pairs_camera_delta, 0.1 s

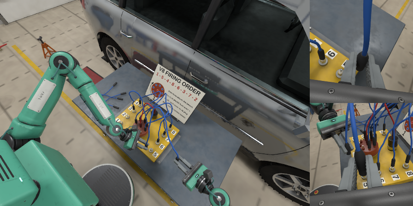R 109 268 655, -64 -44 63, 75 -56 36, 15. L -49 244 786, 75 54 39, -24 76 -60, 16. Base. Camera 1023, 6 -53 -85

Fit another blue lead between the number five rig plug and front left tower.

R: position x=-24 y=+6 z=+48 rotation rx=+0.7 ry=-1.5 rz=-0.8 grip=-15 | L: position x=-28 y=-27 z=+21 rotation rx=+1.0 ry=-0.4 rz=-0.6 grip=-16 | base forward=+0 left=+0 turn_left=+0.0
